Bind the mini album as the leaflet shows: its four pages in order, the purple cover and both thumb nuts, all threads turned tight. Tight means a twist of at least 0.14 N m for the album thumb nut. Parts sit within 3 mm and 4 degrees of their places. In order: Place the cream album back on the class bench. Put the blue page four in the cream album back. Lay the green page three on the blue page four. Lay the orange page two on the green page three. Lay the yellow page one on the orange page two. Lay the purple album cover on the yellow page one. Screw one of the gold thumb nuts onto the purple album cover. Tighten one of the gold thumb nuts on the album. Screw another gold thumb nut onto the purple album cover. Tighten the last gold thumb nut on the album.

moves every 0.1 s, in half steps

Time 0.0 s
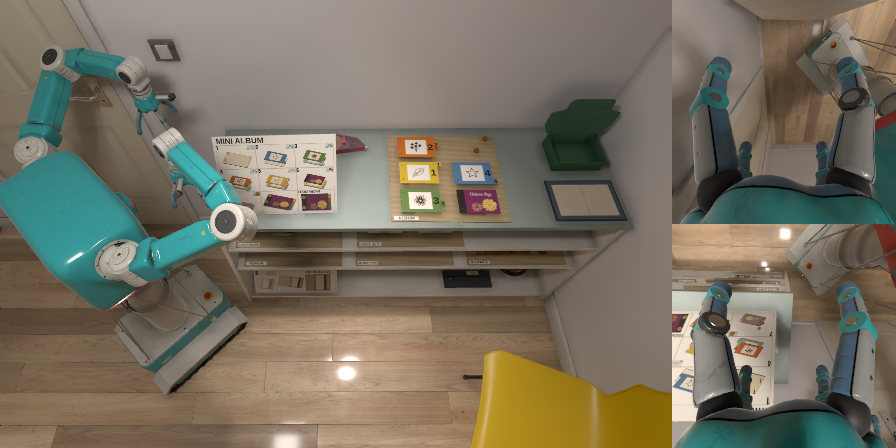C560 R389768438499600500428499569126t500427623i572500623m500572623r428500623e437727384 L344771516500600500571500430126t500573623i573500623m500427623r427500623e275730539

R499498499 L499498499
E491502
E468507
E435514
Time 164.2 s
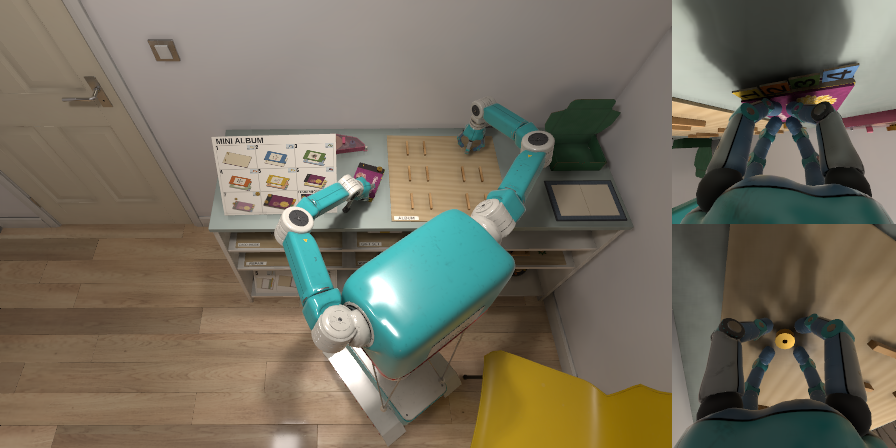C560 R634830534500600500460500409037t500475623i525500623m500525623r475500623e660758468 L529826481533577554409541498011t500513623i513500623m500487623r488500623e471758398

Rt500504500i497500500m500497500r503500500
Rt500511500i489500500m500489500r511500500
Rt500512500m500489500
Rt500512500i489500500m500488500r511500500 Lt500502501i508500503
Rt500502499i497500499m500496499r503500499
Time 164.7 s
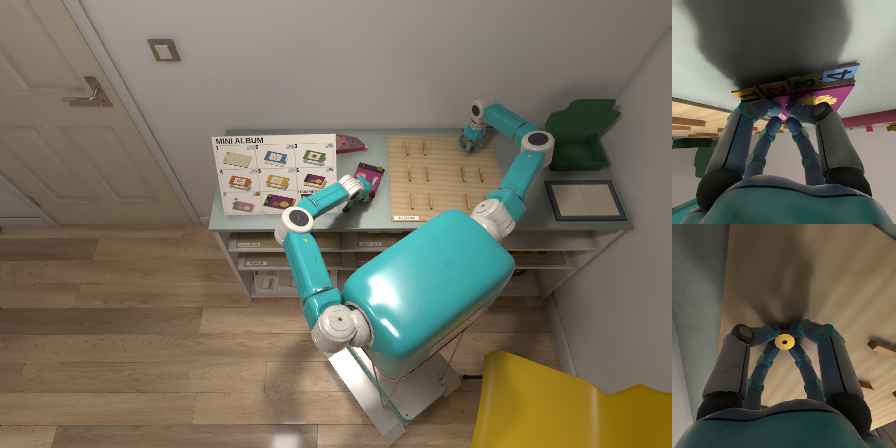C560 R634830534500600500460500409018t500485624i516500623m500517624r484500623e660758468 L529826481533577554409541498011t500512623i513500623m500487623r488500623e471758399

Rt500509495i486500493m500485492r513500493
Rt500517488i476500483m500475482r524500483
Rt500521486i472500479m500471478r528500480
Rt500514491i480500487m500479487r519500488 Lt500503501
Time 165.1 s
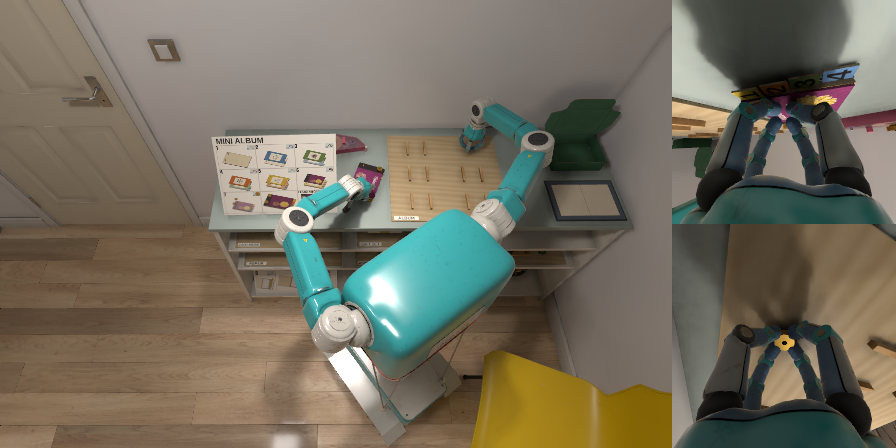C560 R634830534500600500460500409015t500487622i514500622m500514622r486500622e660758468 L529826481533577554409541498011t500512623i513500623m500487623r488500623e471758399

Rt500513492i482500489m500481488r518500489
hold
R500490500
R500482500 Li508500504
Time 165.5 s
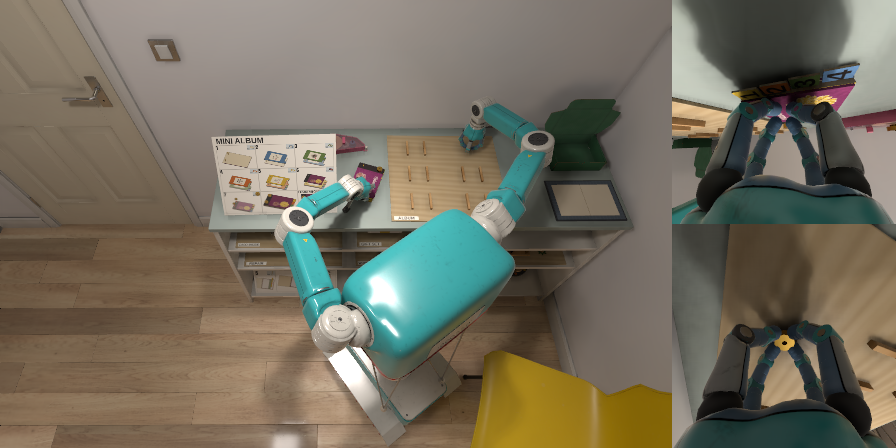C560 R634829534500600500460500409015t500487622i514500622m500515622r486500622e660758468 L529826481533577554409541498011t500512623i513500623m500487623r488500623e471758399

R500470500
R502462500
R502466500
R500476500
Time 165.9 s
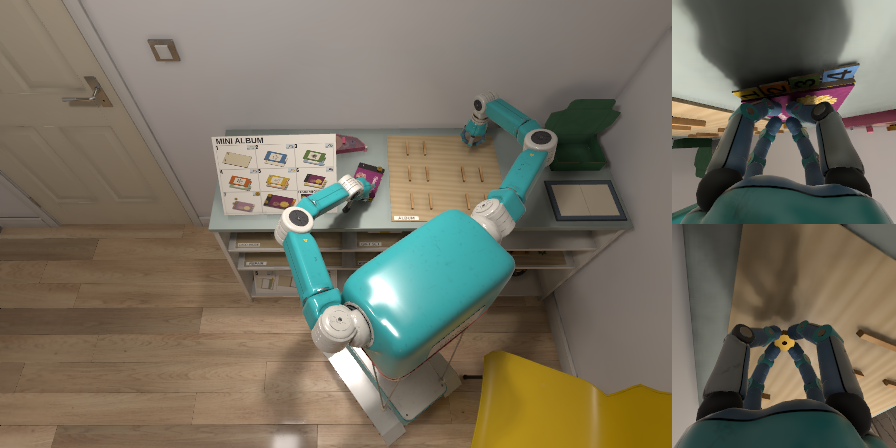C560 R634823535500600500460500409015t500487622i514500622m500515622r486500622e660755468 L529826481534577554409541498011t500513623i513500623m500487623r488500623e471758398

R500486498
hold
R500498500
hold
Li508500503
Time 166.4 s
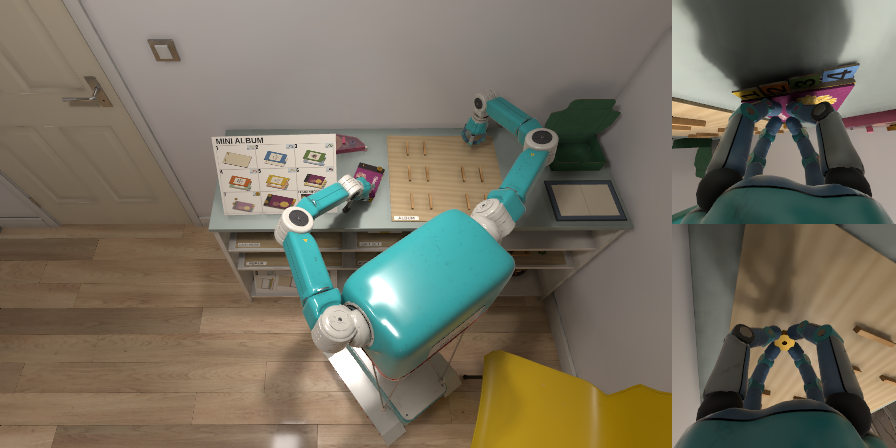C560 R634821534500600500460500409015t500487622i514500622m500515622r486500622e660754468 L529826481534577554409541498011t500513623i513500623m500487623r488500623e471758398

hold
R494498498500496500500
R480496495500492500500e494496504
R455494489500486500500e492494505
R429494483500478500500e485498511
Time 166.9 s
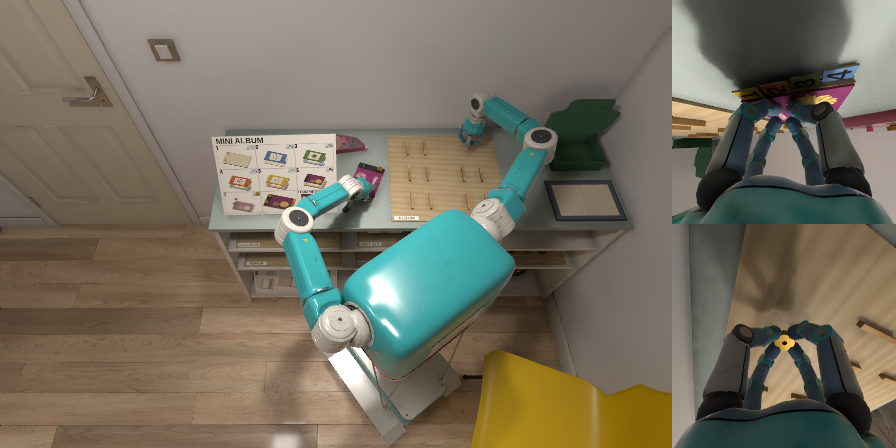C560 R631821534500600500463500407015t500487622i514500622m500515622r486500622e660754468 L529826481534577554409541498011t500513623i512500623m500487623r488500623e471758398

R410494478500470500500e479510518
R400494477500468500500e473516520
R398496475498466500500e464514525
R394496476498466500500
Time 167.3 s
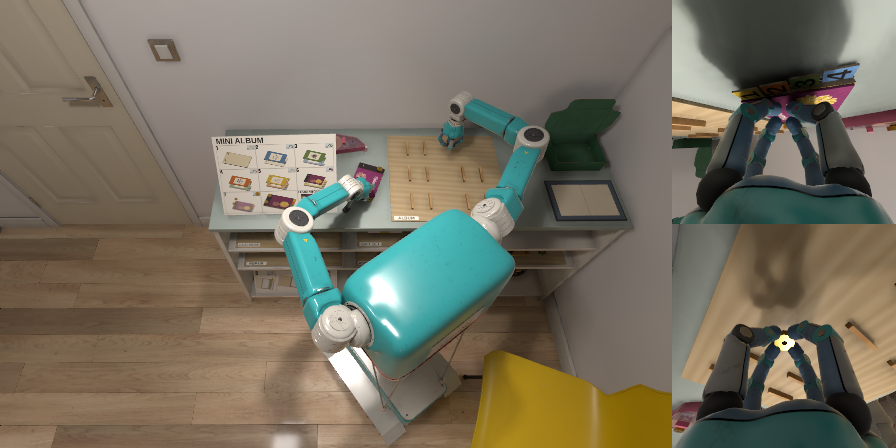C560 R611820529500600500485500401015t500487622i514500622m500515622r486500622e654756473 L529826481533577554409541498011t500513623i513500623m500487623r488500623e471758398

R396496477500466500500
R396498477500466502500 Li509500502
R396498475500466500500
R396498475500466500500
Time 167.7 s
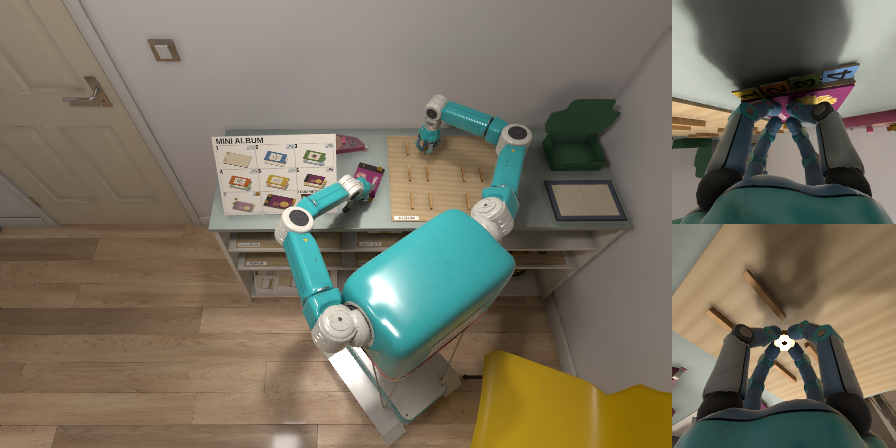C560 R585820523500600500514500401015t500487622i514500622m500515622r486500622e642760478 L529826481533577554409541498011t500512623i513500623m500487623r488500623e471758398

R396498475500466500500
R396498475500466500500 Li508500503
R396498475500466502500
R396500475500466502500e419510514 Li508500504
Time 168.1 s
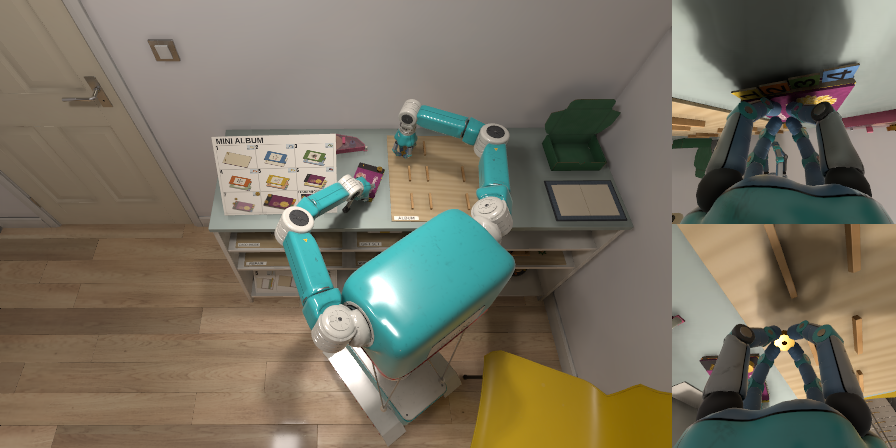C560 R565820518500600500536500407015t500487622i514500622m500515622r486500622e626765483 L529826481533577554409541498011t500512623i513500622m500487623r488500623e471758399

R396500475500466500500e411504511
R396500475500466500500
R400500477500466500500
R404502477500468500500
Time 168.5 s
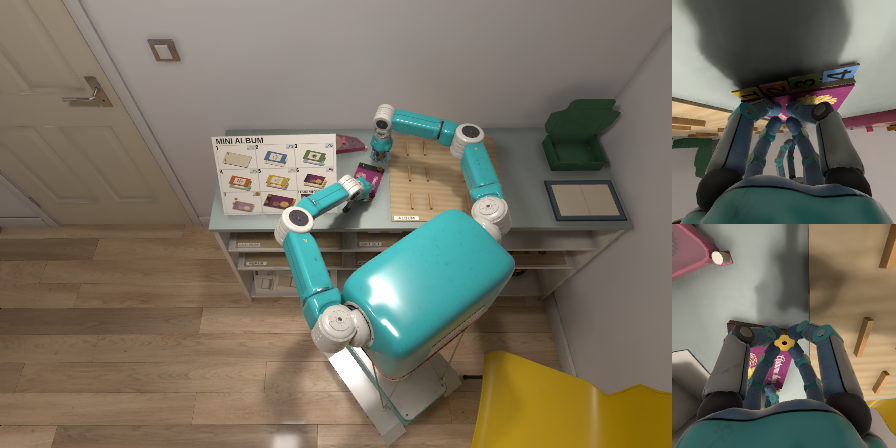C560 R542820513500600500559500419015t500487622i514500622m500515622r486500622e606766484 L529826481534577554409541498011t500513623i513500623m500487623r488500623e471758398

R420500482500474502500
R447500488500482502500
R471498492502490500500
R490498497
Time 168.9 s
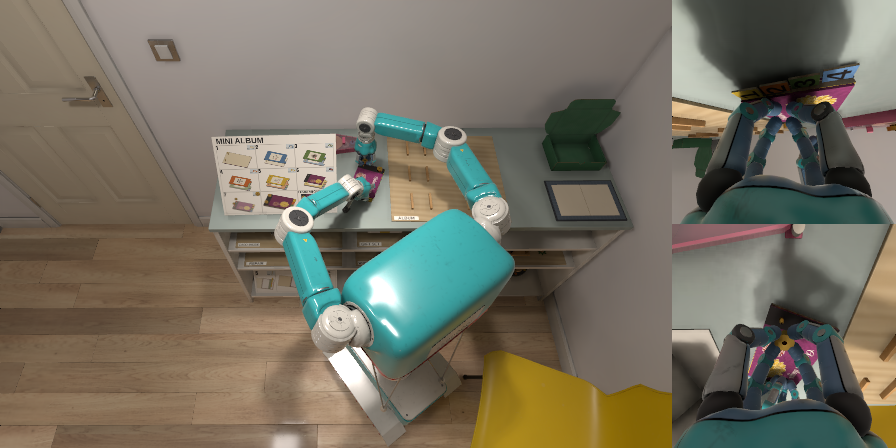C560 R527821509500600500572500431015t500487622i514500622m500515622r486500622e594766482 L529826481534577554409541498011t500513623i513500623m500487623r488500623e471758398

hold
hold
Ri481499489r518499489
R500498500
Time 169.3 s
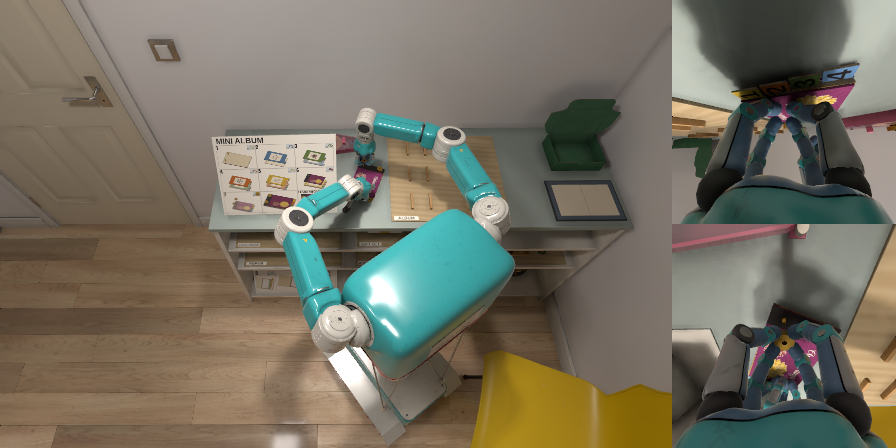C560 R526821509500600500572500431015t500487622i514500622m500515622r486500622e594766482 L529826481534577554409541498011t500513623i513500623m500487623r488500623e471758398

R500502502i481499489r518499489
R502508504i481499489r518499490
R502514506
R502516506
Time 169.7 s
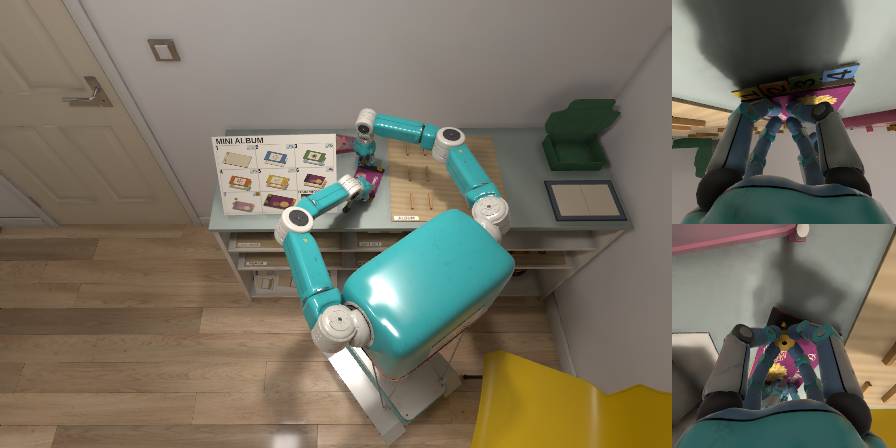C560 R526822510500600500572500431015t500487622i514500622m500515622r486500622e593767482 L529826481534577554409541498011t500513623i513500623m500487623r488500623e471758398

R502516504i481499489r518499489 Li508500504
R502514502i482499489r518499489
R500514500i482499489r518499489
R500510500i481499489r518499489 Li508500503
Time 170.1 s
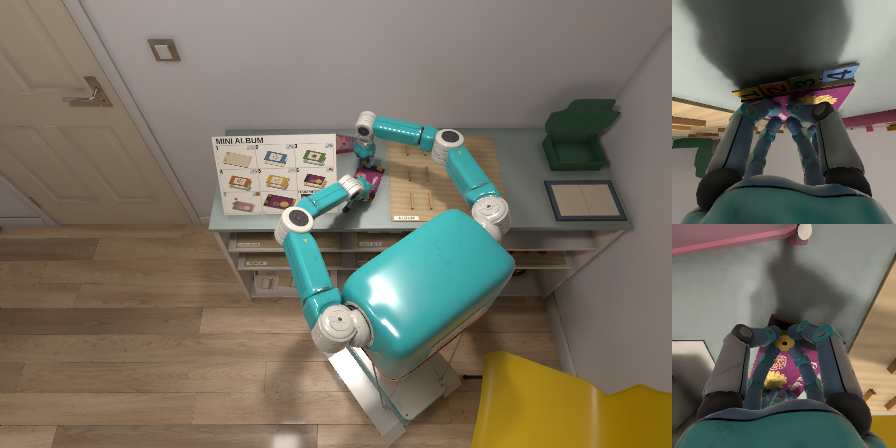C560 R527826511500600501572500431015t500487622i514500622m500515622r486500621e593769481 L529826481534577554409541498012t500513623i512500624m500487623r488500623e471758398

R500512500t500515491i479499487m500477486r520499488
Rt500517490i476499485m500475484r523499486
Rt500519488i473499482m500472481r525499483 Lt500502501
Ri473499482r525499483
Ri474499482r525499483
Ri474499482r525499483 Li508500502
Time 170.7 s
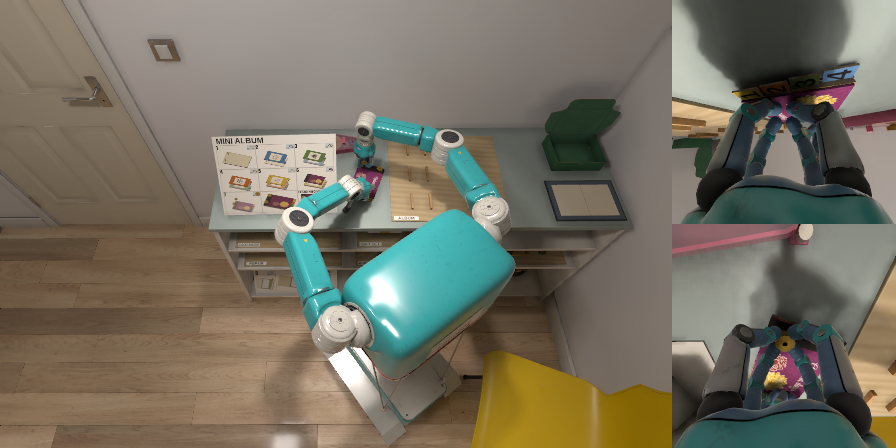C560 R526826511500600501572501431014t500487621i514500621m500515622r487500621e593769481 L529826481533577554409541498012t500513623i512500624m500487623r488500623e471758399

R502508500
R502504500 Lt500501501
R500500500
R500494500 Li508500503
R500492500 Lt500502501
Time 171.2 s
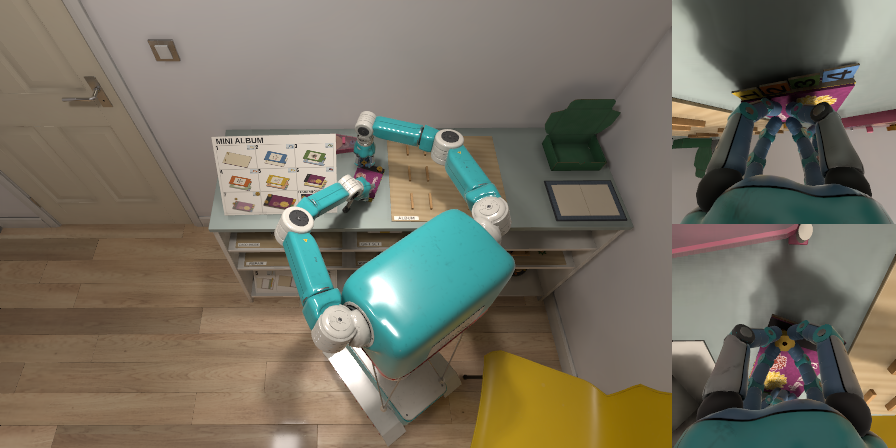C560 R526826511500600500572500431014t500487622i514500621m500515622r487500621e593769481 L529826481533577554409541498011t500512623i513500623m500487623r488500623e471758399

R500494502t500516490i477499486m501475485r522499487
R500500502t500513493i482499490m501480489r517499491
R500508500i482499490m501480489r517499491
R502510498i482499490m501480488r518499490 Lt500503501
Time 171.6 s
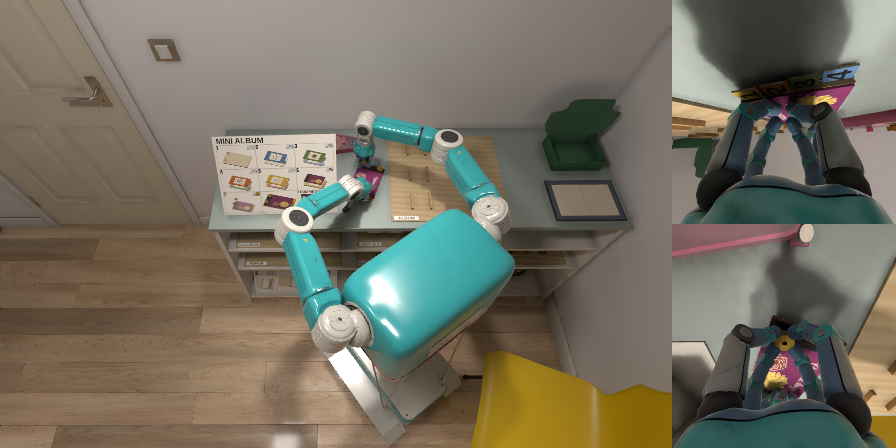C560 R526827511500600500572500431015t500487622i514500621m500515622r486500622e593769481 L529826481534577554409541498011t500512623i513500623m500487623r488500623e471758399

R502506498i482499490m501480488r518499490
R502502500
hold
hold
R502500500500548500500t500517490i477499486m501476485r522499486
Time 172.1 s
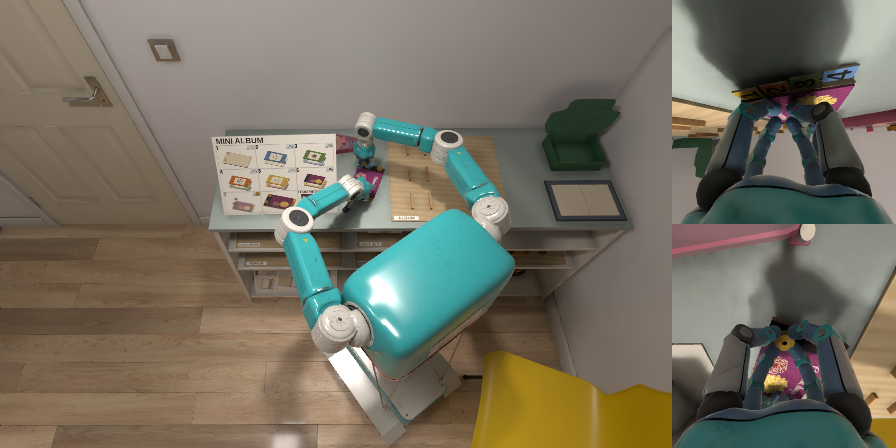C560 R526828511500600501572500431015t500487622i514500622m500515622r486500622e593770481 L529826481534577554409541498011t500512623i513500623m500487623r488500623e471758399

R502500500500596500500t500519488i475499484m501474483r525499484e498502500
R502500498500614500500t500520487i474499482m501472481r526499482
R500500498502614500500i474499482m501473481r526499482
R500500498502616500500i474499483m501473481r526499483
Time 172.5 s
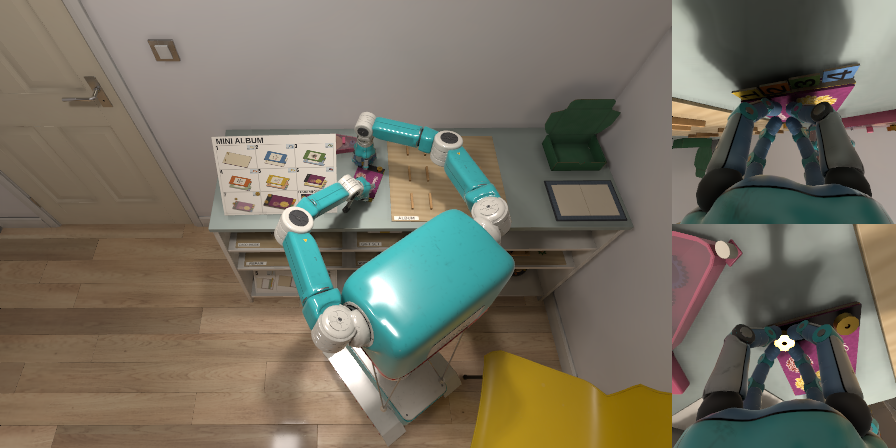C560 R526828511500600500503500400014t500487622i514500621m500514622r487500621e593771481 L529826481534577554409541498011t500512623i513500623m500487623r488500623e471758399

R500500498502616502500t500519487i474499483m501473481r525499483
R500500498502618502500e498504500
R500500498500616500500 Lt500503501
R500500498500616500500
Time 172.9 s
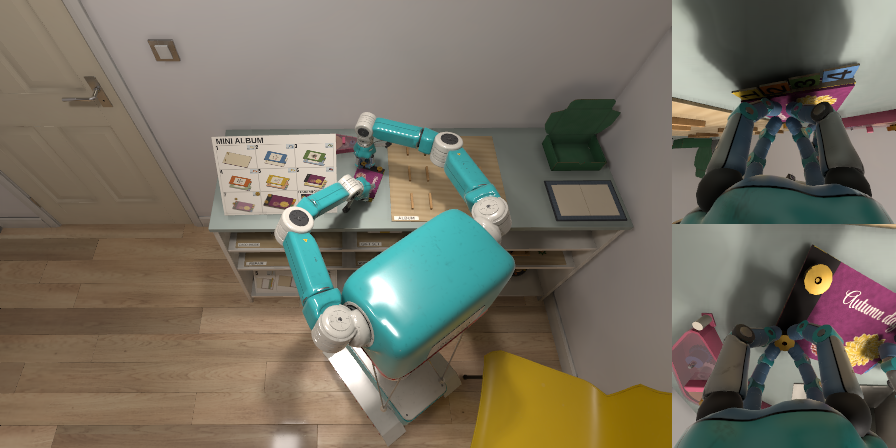C560 R527828511500600500433500426014t500487622i514500621m500514622r486500621e593772481 L529826481534577554409541498011t500512623i513500623m500487623r488500623e471758399

R500500498502616500500 Li508500504
R500500498502614500500i474499483m501473482r525499483
R500500498502614502500i474499483m501473482r525499483e500506500
R498500498502616502500i474499483r525499483
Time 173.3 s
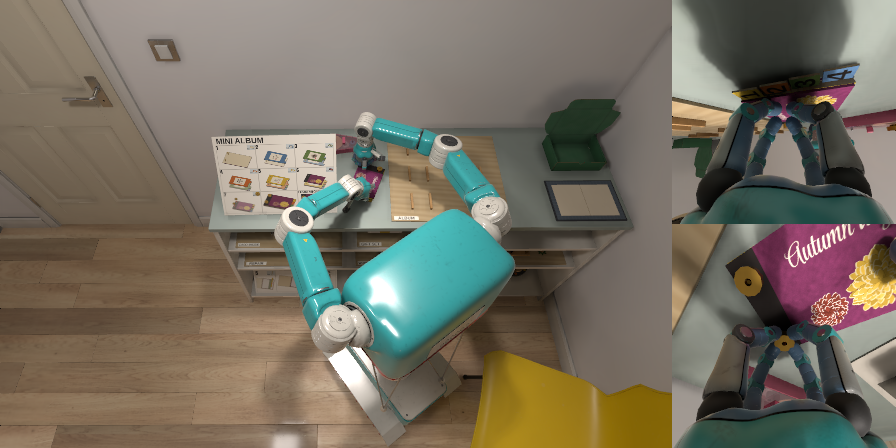C560 R527828511500600500401500514014t500487622i514500621m500514622r486500621e592774480 L529826481534577554409541498012t500513623i512500623m500487623r488500623e471758398

R498500500502616502500i474499483r525499483 Li508500503
R498500500500616500500i474499483r525499483
R500500500500618500500i474499483m501473482r525499483
R500500500502616502500i474499483m501473482r525499483e500506500
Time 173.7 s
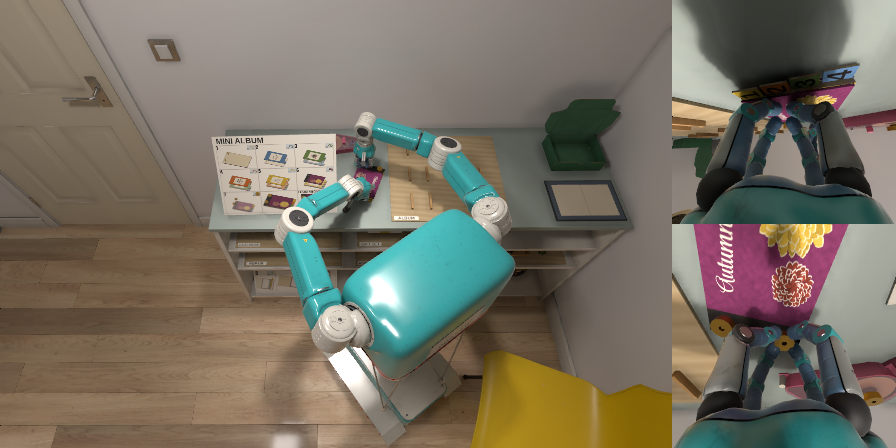C560 R527828511500600500437501578014t500487622i514500621m500514622r486500621e592776480 L529826481534577554409541498012t500513623i512500624m500487623r488500623e471758398

R500500500502616502500i474499483r525499483
R500500500502616500500i474499483r525499483
R500500500502616500500i474499483r525499483
R500500500502616500500i474499483m501473481r525499483
